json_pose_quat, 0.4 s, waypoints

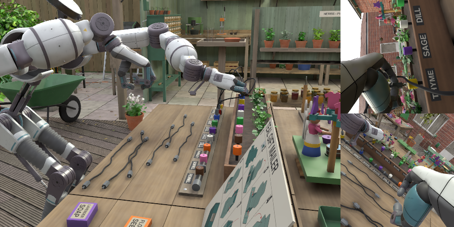R 653 -369 237, 0 -1 -100, 99 16 0, 9, tips 24 37 133, 26 80 135, 8 54 93. L 1032 0 161, 74 50 -44, -62 76 -18, 0, tips 21 -45 131, 27 -72 136, 9 -56 78. Base. Camera 1034 -1515 499, -21 94 -28, 98 22 -1
{"right": {"position": [0.653, -0.369, 0.237], "rotation": [0.003, 0.646, 0.763, -0.002], "gripper": 0.009, "thumb": [0.024, 0.037, 0.133], "index": [0.026, 0.080, 0.135], "middle": [0.008, 0.054, 0.093]}, "left": {"position": [1.032, 0.000, 0.161], "rotation": [0.518, -0.332, 0.782, 0.102], "gripper": 0.000, "thumb": [0.021, -0.045, 0.131], "index": [0.027, -0.072, 0.136], "middle": [0.009, -0.056, 0.078]}, "base": [0.000, 0.000, 0.000]}

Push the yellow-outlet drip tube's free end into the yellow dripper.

{"right": {"index": [0.026, 0.079, 0.135]}, "left": {"position": [1.031, 0.000, 0.159], "rotation": [0.474, -0.339, 0.807, 0.098], "thumb": [0.029, -0.071, 0.117], "index": [0.033, -0.044, 0.116]}}
